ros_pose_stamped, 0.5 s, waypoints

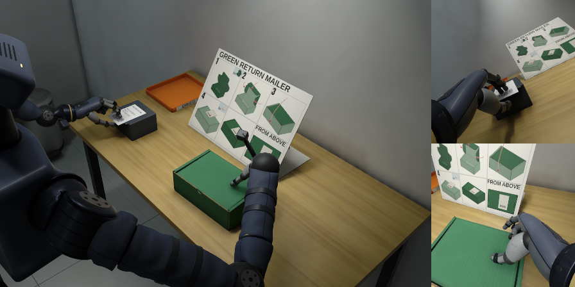R 592 -188 84, -13 58 -80, 98 -2 -18, 45, tips 17 6 124, 15 88 126, 7 43 75, -10 40 66, -22 39 60. L 520 338 78, 61 -33 -72, -74 8 -67, 24, tips 15 -27 125, 24 -66 125, 7 -66 126, -10 -40 66, -21 -39 60. Base. Camera -173 -785 963, 58 54 -61, 68 -73 1
right_pose: {position: {x: 0.5920, y: -0.1884, z: 0.0839}, orientation: {x: -0.698, y: -0.644, z: -0.158, w: 0.272}}
right_gripper: {position: 0.0449}
right_thumb: {thumb_x: 0.0165, thumb_y: 0.0056, thumb_z: 0.1245}
right_index: {index_x: 0.0151, index_y: 0.0876, index_z: 0.1256}
right_middle: {middle_x: 0.0066, middle_y: 0.0434, middle_z: 0.0746}
right_ring: {ring_x: -0.0101, ring_y: 0.0403, ring_z: 0.0664}
right_little: {little_x: -0.0216, little_y: 0.0392, little_z: 0.0598}
left_pose: {position: {x: 0.5199, y: 0.3383, z: 0.0778}, orientation: {x: -0.584, y: 0.720, z: -0.346, w: 0.144}}
left_gripper: {position: 0.0235}
left_thumb: {thumb_x: 0.0149, thumb_y: -0.0272, thumb_z: 0.1248}
left_index: {index_x: 0.0237, index_y: -0.0659, index_z: 0.1254}
left_middle: {middle_x: 0.0066, middle_y: -0.0655, middle_z: 0.1255}
left_ring: {ring_x: -0.0097, ring_y: -0.0403, ring_z: 0.0658}
left_little: {little_x: -0.0211, little_y: -0.0390, little_z: 0.0596}
base: {forward: 0.0000, left: 0.0000, turn_left: 0.000}

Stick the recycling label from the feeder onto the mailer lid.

right_pose: {position: {x: 0.5911, y: -0.1890, z: 0.0802}, orientation: {x: -0.697, y: -0.646, z: -0.158, w: 0.269}}
right_gripper: {position: 0.0445}
right_thumb: {thumb_x: 0.0114, thumb_y: 0.0058, thumb_z: 0.1244}
right_index: {index_x: 0.0153, index_y: 0.0882, index_z: 0.1254}
right_middle: {middle_x: 0.0066, middle_y: 0.0434, middle_z: 0.0739}
right_ring: {ring_x: -0.0101, ring_y: 0.0403, ring_z: 0.0665}
right_little: {little_x: -0.0213, little_y: 0.0387, little_z: 0.0595}
left_pose: {position: {x: 0.5194, y: 0.3381, z: 0.0779}, orientation: {x: -0.586, y: 0.718, z: -0.347, w: 0.146}}
left_gripper: {position: 0.0124}
left_thumb: {thumb_x: 0.0150, thumb_y: -0.0355, thumb_z: 0.1248}
left_index: {index_x: 0.0238, index_y: -0.0585, index_z: 0.1255}
left_middle: {middle_x: 0.0066, middle_y: -0.0638, middle_z: 0.1257}
left_little: {little_x: -0.0208, little_y: -0.0391, little_z: 0.0597}
base: {forward: -0.0001, left: 0.0000, turn_left: 0.001}
